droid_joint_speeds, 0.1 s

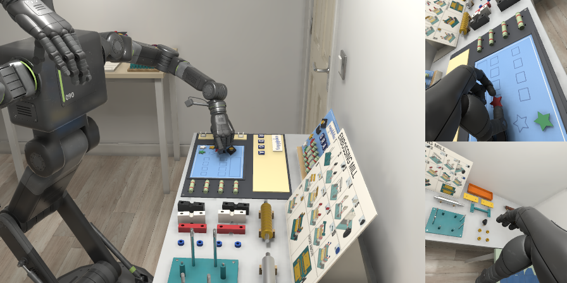R joints 115 58 -54 82 -101 114 -161, 425 -407 549, -1 0 -100, 100 0 -1, 96, tips 15 -12 123, 21 106 124, 4 106 125, -13 107 122, -28 104 102. L joints 10 69 -28 105 87 -47 -36, 383 333 22, 0 0 -100, -64 77 0, 10, tips 18 -30 107, 17 -65 108, 6 -45 64, -10 -43 57, -22 -42 52. Torso joints 348. Base. Camera 1080 -1048 818, -42 80 -44, 89 45 -2

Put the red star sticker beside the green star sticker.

[0.00, 0.00, 0.00, 0.00, 0.00, 0.00, 0.00, 0.00, 0.000, 0.000, 0.000, 0.000, 0.000, 0.000, 0.000, 0.000, 0.000, 0.000, 0.000, 0.000, 0.000, 0.000, 0.000, -0.46, 0.31, 0.10, 0.07, 0.35, 0.39, -0.30, 1.00, 0.000, 0.000, 0.000, 0.000, 0.000, 0.000, 0.000, 0.000, 0.000, 0.000, 0.000, 0.000, 0.000, 0.000, 0.000, 0.000, 0.000, 0.000, 0.00]
